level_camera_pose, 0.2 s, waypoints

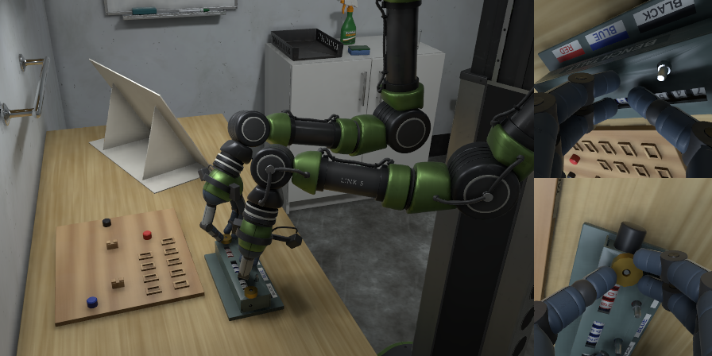R -85 647 967, 0 100 0, 73 0 68, 14, tips 0 -13 143, 12 16 146, -12 18 146. L -33 648 863, -14 91 40, -23 36 -91, 6, tips 0 12 145, 12 -11 146, -12 -11 147. Base. Camera 710, 0 47 88, 100 -1 0
R479662492500600500573500568014t500500500i500500500m500500500 L492662466486591540477536409006t500500500i500500500m500500500 B500500500

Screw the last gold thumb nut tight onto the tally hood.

R479663492500600500573500568032t500489502i500508501m500505500 L492664466487591540477537410023t500517505i500500499m500501499
